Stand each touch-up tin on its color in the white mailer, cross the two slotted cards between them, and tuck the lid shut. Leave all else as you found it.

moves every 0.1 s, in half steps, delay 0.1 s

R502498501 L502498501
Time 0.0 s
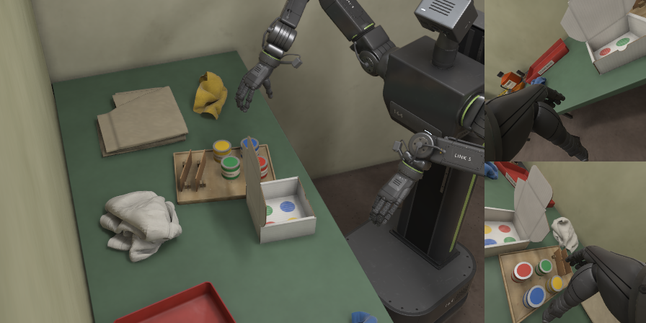C542 R508788632500600500423500437080t513490603i518589604m503590605r489590602l476588586e554732716 L592814549500600500578500563081t513510603i518411604m503410605r489410602l476412586e674759524

R502496501 L502496501
R502488501e499488498 L502488501e500490500
R502476501e499476498 L502476499e498476501
R502460501e498460499 L502462499e498462501
R502448501e498450499 L502448501e498450501
R502436499e499442498 L502436501e500442500
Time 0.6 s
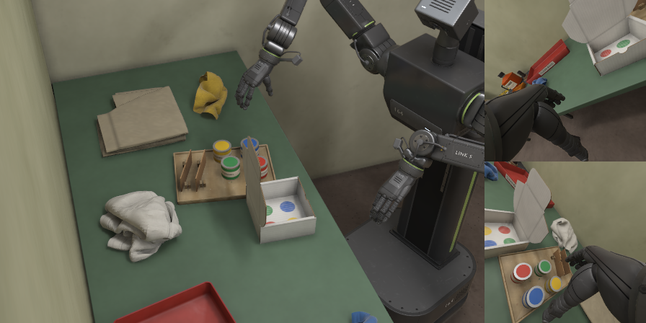C542 R508785632500600500423500437080t513490603i518589604m503590605r489590602l476588586e554729717 L592811549500600500578500563081t513510603i518411604m503410605r489410602l476412586e674756524

R502428499e501440498 L501428502e501438502
R502434501e501442498 L500434500e500442500
R502440501e499444498 L502440499e500444500
R501444502e499444498 L502444499e500444500
R501446502e498444499 L502446501e498446501
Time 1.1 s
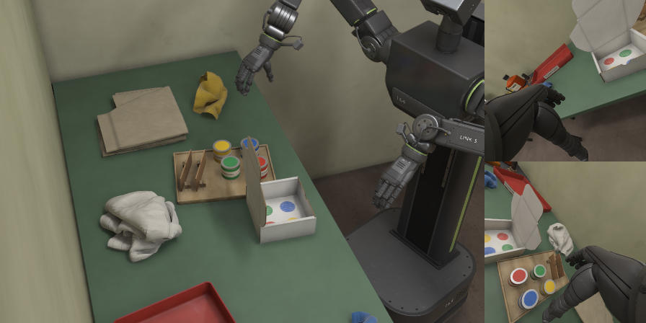C542 R508772632500600500423500437080t513490603i518589604m503590605r489590602l476588586e554718717 L592799549500600500578500563081t513510603i518411604m503410605r489410602l476412586e674744524

R502444501e498444499 L502444501e498444501
R502442501e498442499 L502442501e498444501
R502440501e499442498 L502440501e498442501
R502442501e499442498 L502442501e498444501
R502442501e499444498 L502444501e498444501
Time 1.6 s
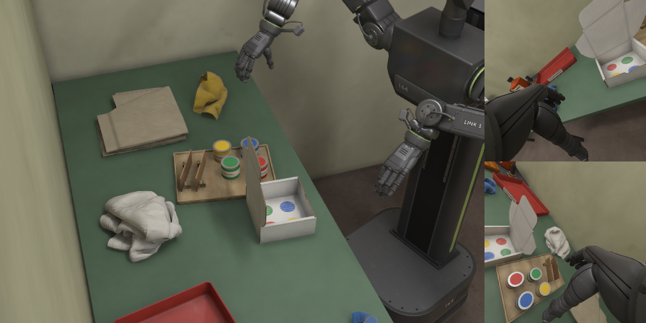C542 R508761632500600500423500437080t513490603i518589604m503590605r489590602l476588586e554707717 L592788549500600500578500563081t513510603i518411604m503410605r489410602l476412586e674733524

R502444501e499444498 L501444502e498444501
R502444501e498446499 L501444502e498446501
R502446501e498446499 L502446499e498446501
R502444499e498444499 L502444499e500446500
R502444499e499442496 L502444499e500444500
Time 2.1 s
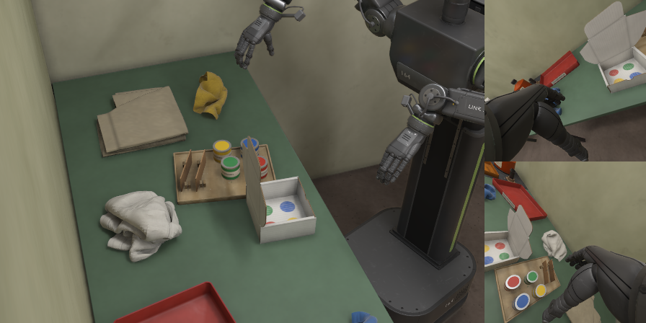C542 R508750632500600500423500437080t513490603i518589604m503590605r489590602l476588586e554696717 L592776549500600500578500563081t513510603i518411604m503410605r489410602l476412586e674722524

R502442501e499444498 L502444501e498446501
R502446501e499446498 L502446501e498446499
R502454501e498448499 L502454501e498450499
R502466501e495456497 L502466501e498460499
hold
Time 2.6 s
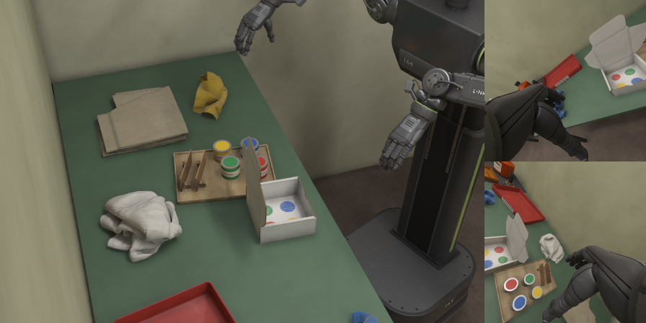C542 R508739632500600500423500437080t513490603i518589604m503590605r489590602l476588586e554685717 L592766549500600500577500563081t513510603i518411604m503410605r489410602l476412586e674711524

hold
hold
hold
B500501500
B504506496
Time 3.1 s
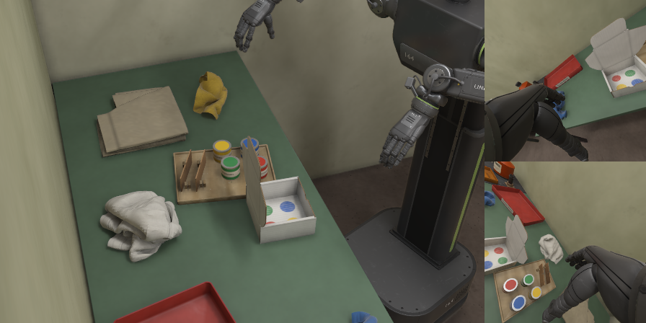C542 R508737632500600500423500437080t513490603i518589604m503590605r489590602l476588586e554681717 L592764549500600500578500563081t513510603i518411604m503410605r489410602l476412586e674708524

B511515490
B520527484
B527537478
B533544473
B536549470
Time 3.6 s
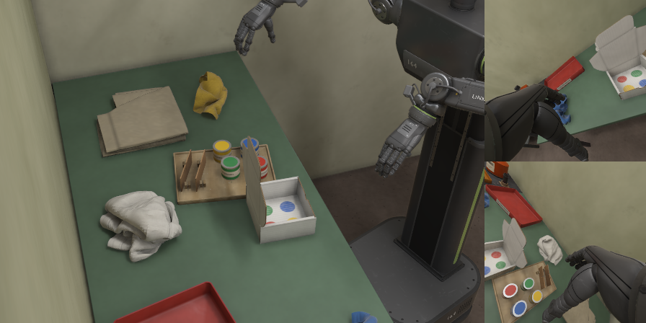C542 R508737625500600500419500441080t513490603i518589604m503590605r489590602l476588586e558681707 L587764538500600500581500559081t513510603i518411604m503410605r489410602l476412586e670709510

B537551469
B537550470
B535546472
B530540475
B523532480
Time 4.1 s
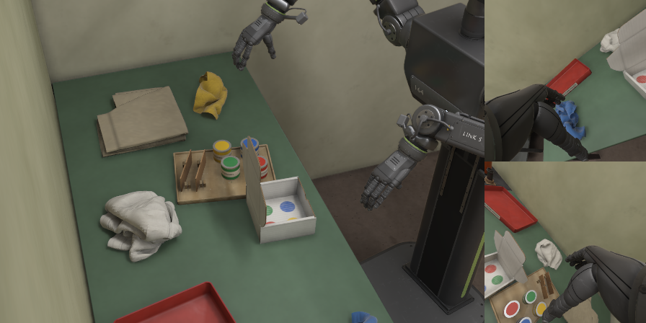C542 R506737607500600500413500450080t513490603i518589604m503590605r489590602l476588586e565681685 L576764512500600500587500550081t513510603i518411604m503410605r489410602l476412586e654708476

B516523486
B508511493
hold
hold
hold
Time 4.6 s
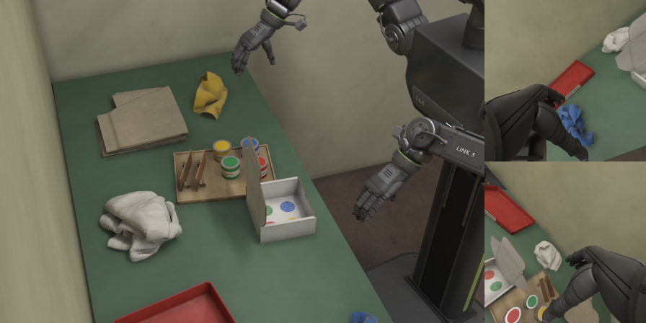C542 R506737603500600500412500453080t513490603i518589604m503590605r489590602l476588586e568682677 L572764505500600500588500547081t513510603i518411604m503410605r489410602l476412586e647708464

hold
hold
hold
hold
hold
